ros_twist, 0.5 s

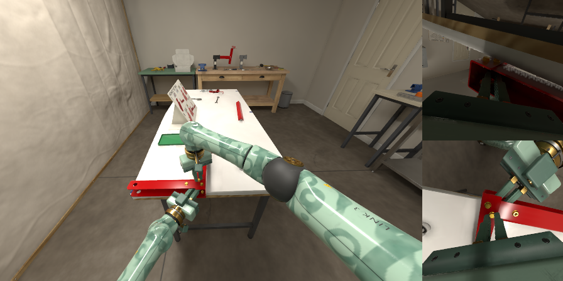R 562 54 79, -2 -3 -100, -44 90 -2, 10. L 546 57 42, 87 -49 0, 49 87 -4, 10. Base. Head 0 35. Camera 178 0 533, 82 0 -57, 0 -100 0

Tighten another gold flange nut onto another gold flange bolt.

right_twist: {linear: {x: 0.002, y: -0.009, z: 0.000}, angular: {x: -0.05, y: -0.05, z: -1.69}}
right_gripper: {position: 0.025}
left_twist: {linear: {x: 0.000, y: 0.000, z: 0.000}, angular: {x: 0.00, y: 0.00, z: 0.00}}
left_gripper: {position: 0.000}
cmd_vel: {linear: {x: 0.000, y: 0.000}, angular: {z: 0.000}}
head: {pan: 0.00, tilt: 0.00}
